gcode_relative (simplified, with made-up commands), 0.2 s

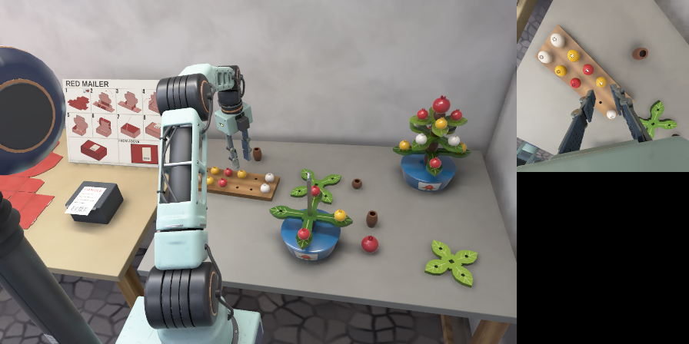R 650 76 102, 0 -1 -100, 82 -58 1, 37. Base. Camera -312 -261 890, 73 22 -64, 20 -97 -10

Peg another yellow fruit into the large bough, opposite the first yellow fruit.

G91 G1 X2.2 Y5.6 Z-9.8
